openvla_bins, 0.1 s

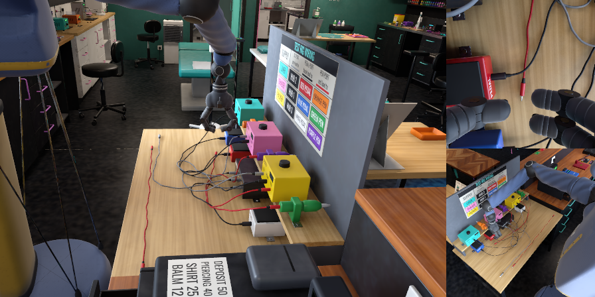R -21 -75 1506, -5 90 42, -100 -6 2, 21, tips 0 -22 158, 15 21 160, -15 21 160. Base. Camera 1501, 5 -90 -43

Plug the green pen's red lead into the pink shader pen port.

127 134 134 128 126 127 35 128 128 128 128 128 128 128 128 128 128 128 128
